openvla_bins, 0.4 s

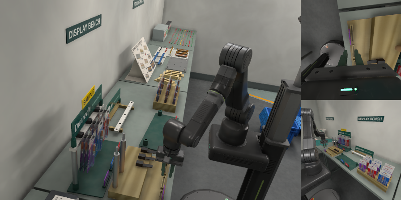R 70 311 1083, -11 88 47, -97 -19 13, 22. Base. Camera 880, 10 -88 -47

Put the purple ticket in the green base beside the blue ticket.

122 154 114 128 126 127 50 128 128 128
